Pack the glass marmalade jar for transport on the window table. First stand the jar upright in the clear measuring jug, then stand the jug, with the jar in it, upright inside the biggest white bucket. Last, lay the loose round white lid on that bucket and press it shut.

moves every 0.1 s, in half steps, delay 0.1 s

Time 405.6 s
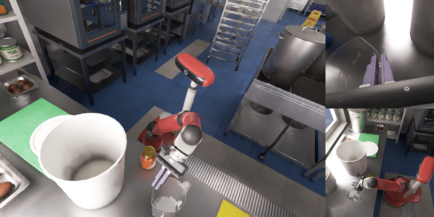C545 R518667317450564442427506569007e559684418

R497504504
hold
hold
R497498504
R499490506500498500500
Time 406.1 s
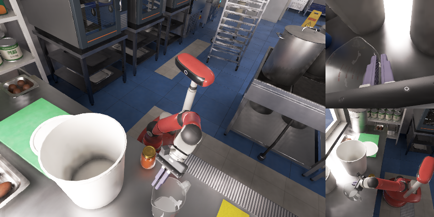C545 R518667317450564442427506569007e560683419

R504480515500490498500
R510476526500480498500e490480533
R514476539500470498500e492472558
R517482543498466498500
R514488547498466498500e476462585
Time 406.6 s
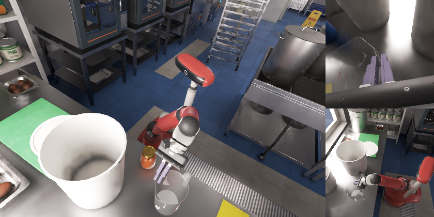C545 R520662322459565436419506558007e557679426

R516494547500466498500e459460588
R514500541500470498500e454466580
R512502536498474500500e452474569
R511506532498478500500e447478562
R510508528500482498500e447482550
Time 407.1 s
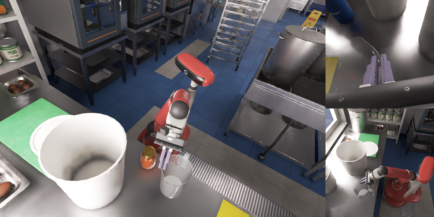C545 R524661333480565426405506532007e548670448

R507512519500484498500e453486539
R507510517500486500500e458492534
R505510519500488500500e460494532
R506514515500490500500e465496527
R503520509e481498519
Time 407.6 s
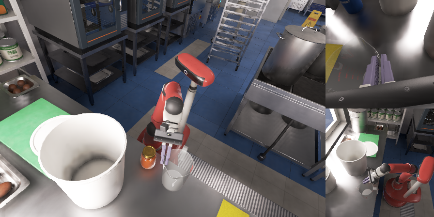C545 R526663338490564424402506518007e536667459

R500520502e494500511
R500514502e501500506
R500510502500500500531e501500504
hold
hold
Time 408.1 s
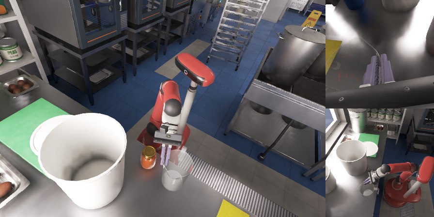C545 R526667339492564424401506516009e534667463

hold
hold
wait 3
R499494506
R500482512
R502466525
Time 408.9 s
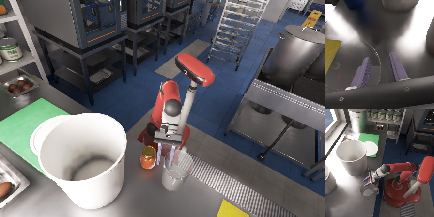C545 R526667340492565424401506516038e534667463

R500456535500500498517
R492452547507504493500
R478460561520508489540
R457490574535514484529
R440522581546518481500
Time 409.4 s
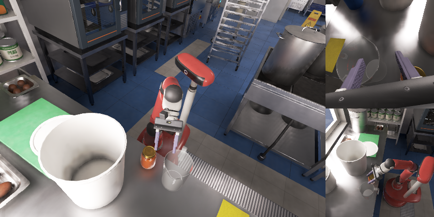C545 R525655350493570429402509519069e533666462

R449544563546508491500
R463554538538496500500
R473554526532492505500e472500485
R483538517521492506500e469500493
R492524509513492504500e473498493
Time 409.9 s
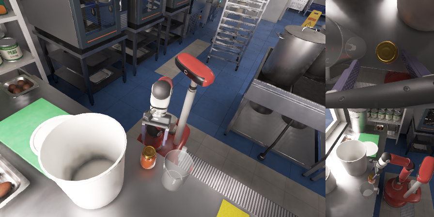C545 R514665365494591458404506526084e526666457

R493518503510494504500e477498494
R496514499506496503500e485500493
hold
R500502502
hold
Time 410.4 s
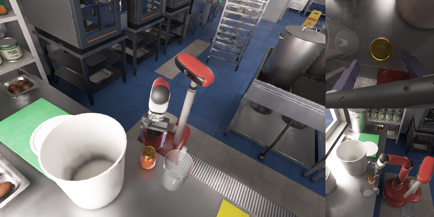C545 R513669365493593465402501522084e522666456

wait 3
R502500502
hold
hold
R495506495502502500500
R489514490504504499500
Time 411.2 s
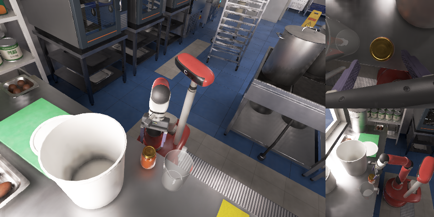C545 R513669365493593465402501522084e522666457

R492532488511502498500
R496546489514500498500
R498548489512500500500
R499540494508500499500
R498526498
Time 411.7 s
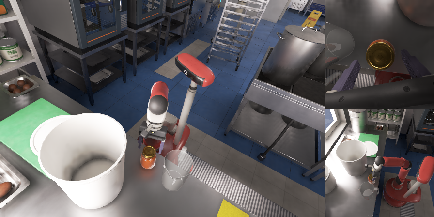C545 R512678362494596474403500523084e521666453

R498516500
R498508500
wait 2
R500500502500500500460
R500502502500500500460
R500502502500500500460
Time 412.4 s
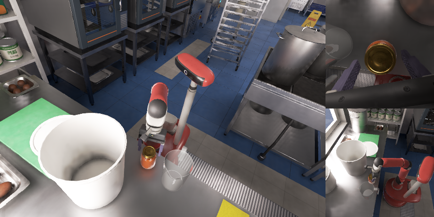C545 R511681362494597475403500523084e521666453

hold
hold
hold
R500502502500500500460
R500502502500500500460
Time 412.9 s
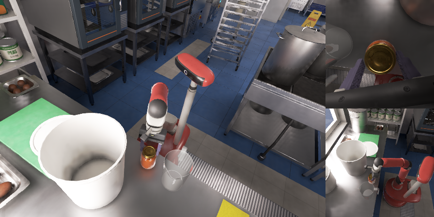C545 R511681362494597475403500523061e521666453

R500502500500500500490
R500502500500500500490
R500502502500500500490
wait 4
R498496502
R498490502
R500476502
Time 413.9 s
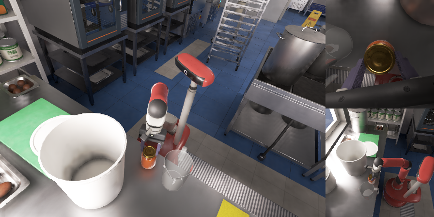C545 R511681362494597476403500523060e521666453

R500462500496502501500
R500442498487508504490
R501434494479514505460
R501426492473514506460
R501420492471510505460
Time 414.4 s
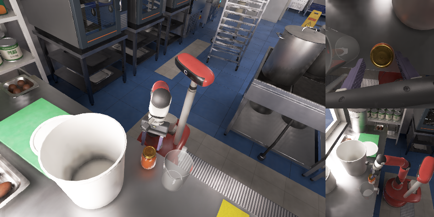C545 R512667361490593465405500530057e521666449

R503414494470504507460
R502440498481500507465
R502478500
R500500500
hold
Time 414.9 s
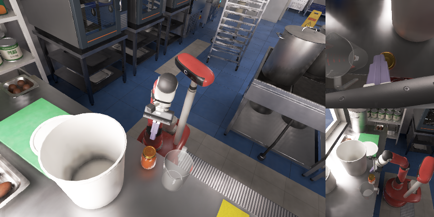C545 R513652359484586451405501532000e521666447

hold
R500508502502500500540
R499514504504498499540
R497526508507496497540
R496536512509494497540
R498540512511492498540
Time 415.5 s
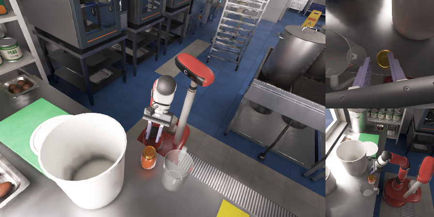C545 R512656360486588454405501531040e521666448

R498542512511492496538
R496546512513492496500
R496546512513492496500
R497544508513494496500
R499544506515496496500
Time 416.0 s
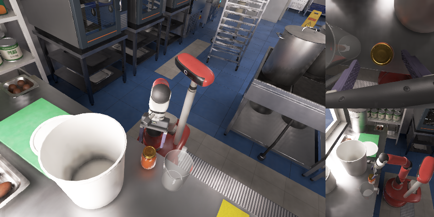C545 R512667363492593463403501524085e521666454

R498544500514498498500
R499544494514500498500
R499540494510500500500
R499536494506500499500
R498524498
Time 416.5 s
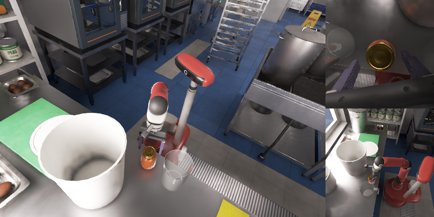C545 R512678362494596474403500522085e521666452

R498516498
hold
hold
R498502502500500500460
R498502502500500500460
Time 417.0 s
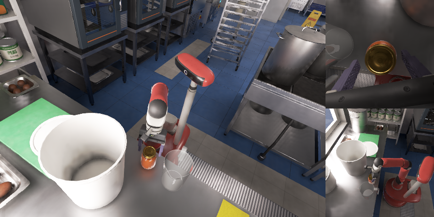C545 R512681361494597475403500523085e521666453

R500502502500500500460
R500502502500500500460
R500502502500500500460
R500502502500500500490
R500502502500500500490
R500502502500500500490
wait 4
R500496502
R500488502
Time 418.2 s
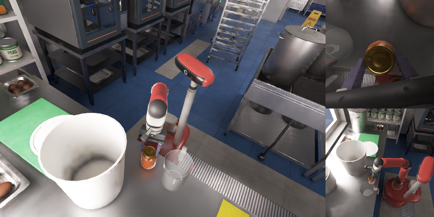C545 R512681361494597475403500523060e521666453

R498474502
R498462502496502501500
R500444502488508502500
R502432502477514502500
R501424504471514505500
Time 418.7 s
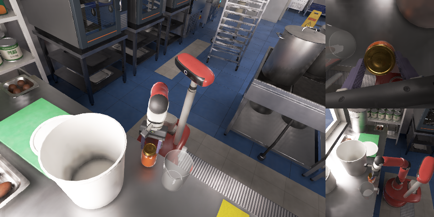C545 R512673361493596472403500525060e521666450

R501418504469510505500
R503410505468506507500
R508410503470500507500
R518412503470496507500
R522422502473492506500
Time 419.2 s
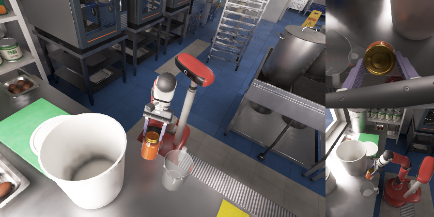C545 R513650362485584448405503532060e521666451

R520444499481492503500
R514468498488494500500
R508486499
hold
hold
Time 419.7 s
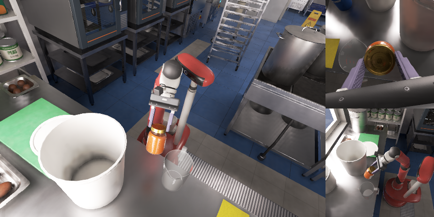C545 R518637361486575435404505526060e522666447

R498498502498500502500
hold
R499498504
R501498504496500499500
R510492500494498499500
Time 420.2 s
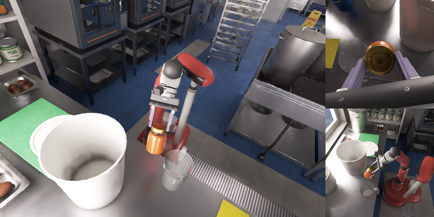C545 R518637361486575435404505526060e522666447

R525482498492494497500
R550478490489486494500
R570478483487482490500
R577490476494482487500
R571506473500486486500
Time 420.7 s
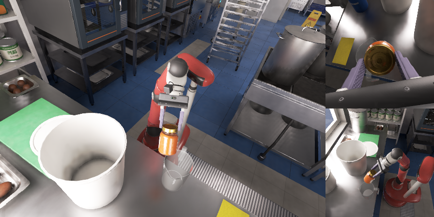C545 R530633358497570429402512516060e523667445

R546526469506498491500
R519538471511510498500
R505552472518508501500
R504560476522502502500
R504562478524502502500
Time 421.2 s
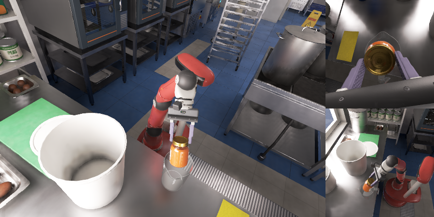C545 R539643349501578438403515518060e525669434

R505562481524500502500
R505560481524500502500
R503558484522500502500
R503558484520500503500
R500556488518500503500
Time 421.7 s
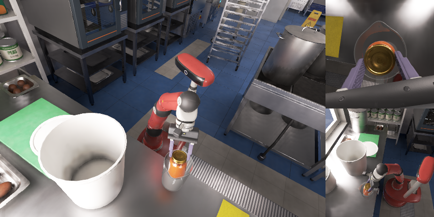C545 R540660343499591457403508521060e526672425

R502556488516500503500
R499554492513500504500
R496550497512500504500
R496542499510500504500
R498532502508500503500
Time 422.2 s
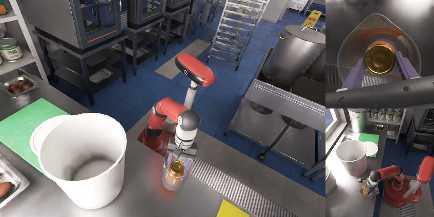C545 R540675340496596471402502522060e525672424

R500522502
R499514504502500500500
R499510504502500500510
R500504502502500500509
hold
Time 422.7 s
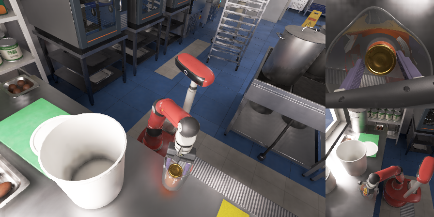C545 R540680340494596474402500522069e524671426

hold
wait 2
R498494502498500500500
R498484500496500499500
R498468500494498499500
R498454498490498498500
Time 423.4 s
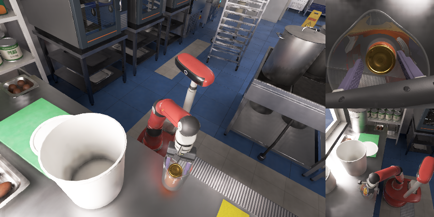C545 R540678340494596473402500522069e525672424

R498442500484500497500
R501436506480500497500
R503432519476500496500
R499426532474502498496
R466426549473516504500
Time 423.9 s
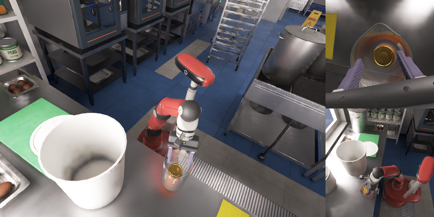C545 R541662341497591459402506521069e526673422

R427430559476532510492
R403432561476540512500
R394436553476540512496
R387436548476538510500
R383438543476534510500
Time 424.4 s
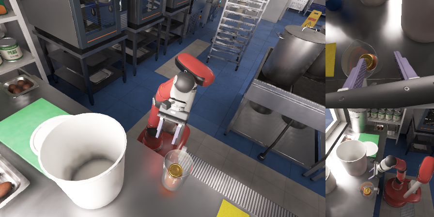C545 R522643355476578443411506545057e524668438

R380444539476534510500
R376446536476532510500
R373452530478530513500
R372456525480528513497
R369464519483528515500
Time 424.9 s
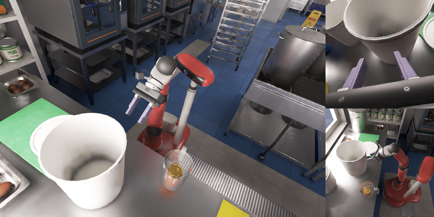C545 R489627365451562438427511568057e520667444

R366472512487526520500
R367480504488522522500
R378486500492520523500
R409494497495516519500
R442500496498510514500
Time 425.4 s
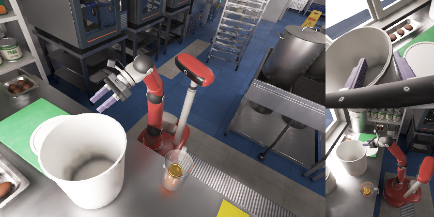C545 R455619368429544445442508581054e515667443

R472502499499506508500
hold
hold
hold
R495502495497494504500
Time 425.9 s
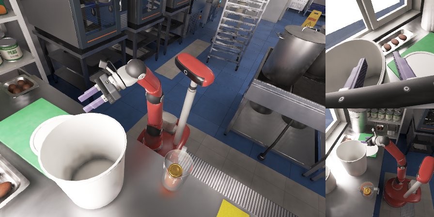C545 R447619368423539449446505584054e514667444

R486506489495488505500
R474518484497486504500
R465532476500488500500
R462544471505492495500
R462550471508496489500
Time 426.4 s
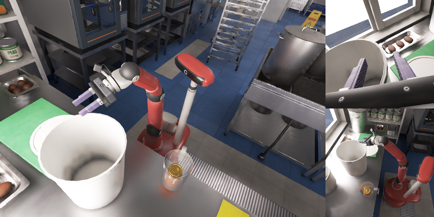C545 R442622363427536441439505579054e515666447

R468546474508498491500
R475534480505500495500
R484520487
R489512494
hold
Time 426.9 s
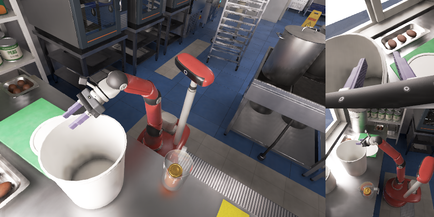C545 R434632357431544442438505578054e511668442

R498502502
R500502502
R500502500500500500460
R500502500500500500460
R500502502500500500460
R500502502500500500465
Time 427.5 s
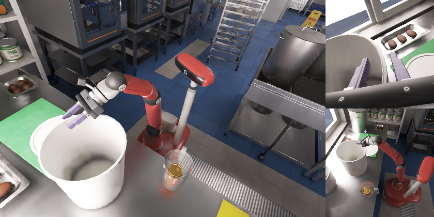C545 R433633356431544442438505578035e510668441

hold
hold
hold
hold
R503502507
R508500513
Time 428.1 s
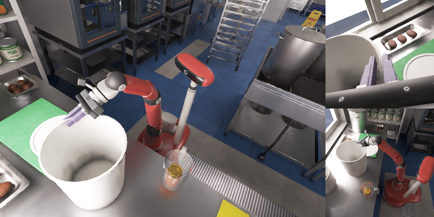C545 R433633357431544442438505578014e510668442

R514498523
R523498534
R531498548
R537498559
R540498563
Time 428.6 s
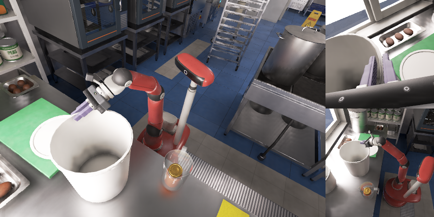C545 R439632365431544443438505578014e515666450

R542500566
R540500563
R537502559
R531504546e516506549
R523506534
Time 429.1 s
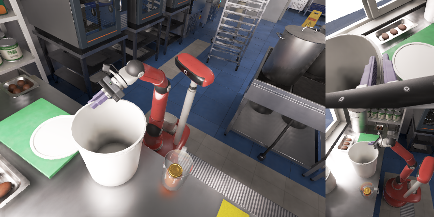C545 R450632381431543442438505578014e525666467

R513506522
R506504513500500500537
R503502505
hold
hold
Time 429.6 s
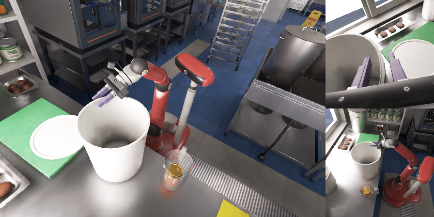C545 R453633385431544443438506579042e526667473

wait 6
R498504500
hold
hold
hold
R505492507
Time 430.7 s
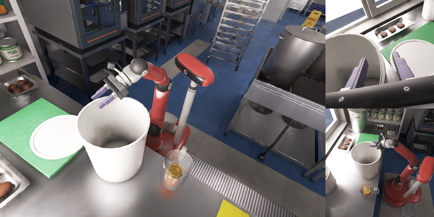C545 R452633385431543443438505579051e526667473

R514480514
R527462523
R539450531500500498497
R566452531501498494500
R593466528500498490497
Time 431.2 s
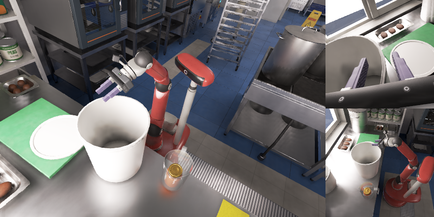C545 R458625390431544443438506578048e526667471

R614484519498498486500
R628498511499498484496
R632514498501498482500
R632526485503496482500
R625540470507494481500
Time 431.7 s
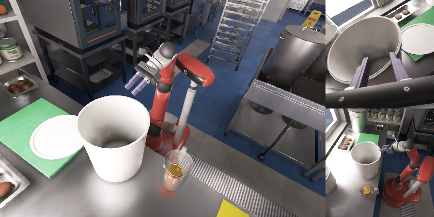C545 R489621393438552441438514577041e529667470

R615552454511492482500
R598566433515488482500
R584574421519484483497
R570580410523480486500
R556582406525478486500
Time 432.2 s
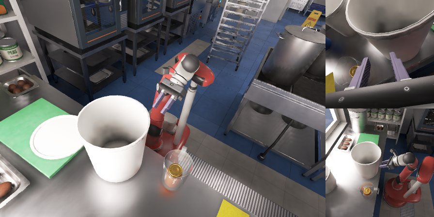C545 R518635379453567443433516573038e528666461

R544582406525478486500
R537578413523476486500
R525560437518480489500
R512538462512486492500
R505520483
